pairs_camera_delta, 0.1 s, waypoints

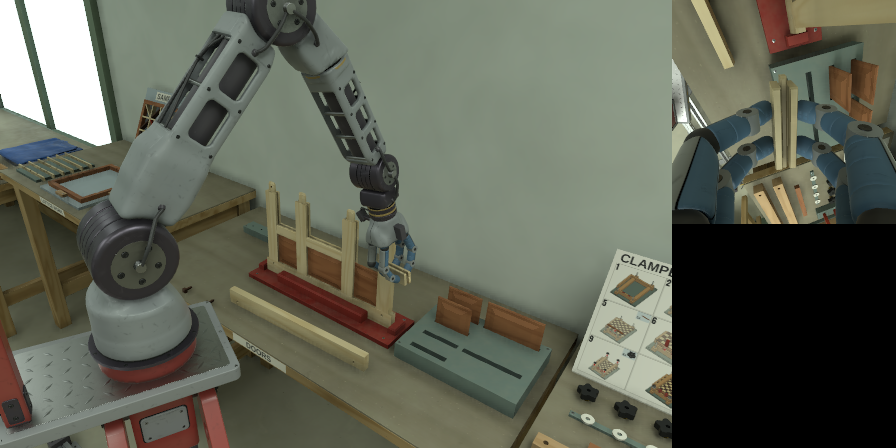R 134 104 1130, 23 83 50, 75 -48 45, 15, tips 19 -16 146, 18 16 146, -18 15 146, -18 -16 146. Base. Camera 872, 1 -89 -45

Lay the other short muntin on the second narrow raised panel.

position x=-30 y=-63 z=+35 rotation rx=+0.2 ry=-2.3 rz=-0.5 grip=-14 thumb thumb_x=+0 thumb_y=+11 thumb_z=-5 index index_x=+0 index_y=-14 index_z=-6 middle middle_x=+0 middle_y=-14 middle_z=-6 ring ring_x=+0 ring_y=+16 ring_z=-7 | base forward=-1 left=+0 turn_left=+0.0
